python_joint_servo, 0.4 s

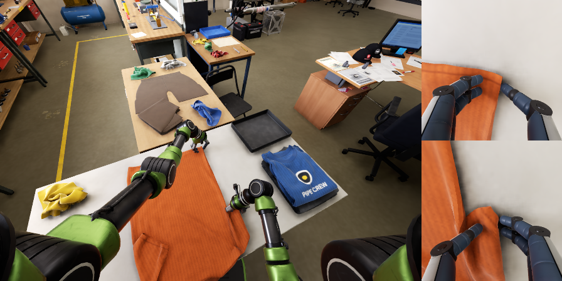R joints -4 -17 113 41 -101 84, 341 -128 17, 3 2 -100, 28 -96 -1, 29, tips 0 -24 145, 12 22 146, -12 23 146. L joints -8 44 32 40 -59 105, 710 67 18, 0 0 -100, 38 -92 0, 30, tips 0 24 146, 12 -23 147, -12 -23 147. Torso joints 667. Base. Head 0 52. Camera 107 0 867, 62 0 -78, 0 -100 0
right.servo_j([-0.074, -0.290, 1.972, 0.716, -1.765, 1.460])
right.gripper.move(0.029)
right.move_thumb(0.000, -0.024, 0.145)
right.move_index(0.012, 0.022, 0.146)
right.move_middle(-0.012, 0.023, 0.146)
left.servo_j([-0.148, 0.760, 0.559, 0.691, -1.030, 1.832])
left.gripper.move(0.030)
left.move_thumb(0.000, 0.024, 0.146)
left.move_index(0.012, -0.023, 0.147)
left.move_middle(-0.012, -0.023, 0.147)
torso.move(0.667)
base.move(0.000, 0.000, 0.000)
head.move(0.001, 0.902)

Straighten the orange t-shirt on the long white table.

right.servo_j([-0.083, -0.292, 1.969, 0.711, -1.755, 1.464])
right.gripper.move(0.016)
right.move_thumb(0.000, -0.018, 0.145)
right.move_index(0.012, 0.015, 0.147)
right.move_middle(-0.012, 0.015, 0.146)
left.servo_j([-0.140, 0.740, 0.589, 0.695, -1.043, 1.830])
left.gripper.move(0.016)
left.move_thumb(0.000, 0.016, 0.146)
left.move_index(0.012, -0.016, 0.146)
left.move_middle(-0.012, -0.017, 0.146)
head.move(0.000, 0.903)
